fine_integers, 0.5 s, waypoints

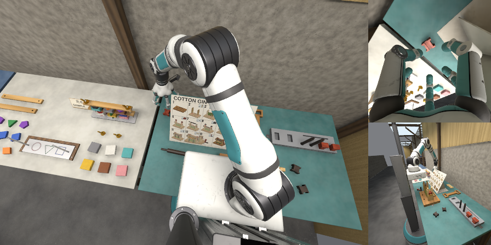R 492 386 950, -7 0 -100, -99 9 7, 60, tips 0 -37 147, 50 -17 147, 23 31 147, -22 31 147, -50 -16 147. Base. Camera 3 199 1723, 43 7 -90, 16 -99 0
49182,38562,95025,20798,-22870,-768,5987,0,-3707,14686,5020,-1652,14686,2251,3123,14653,-2245,3095,14665,-4987,-1599,14710,0,0,0

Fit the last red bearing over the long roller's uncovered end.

48597,38787,82398,20496,-23138,-821,6018,0,-3711,14631,5050,-1666,14690,2240,3066,14682,-2214,3092,14668,-5019,-1602,14714,-15,9,-1
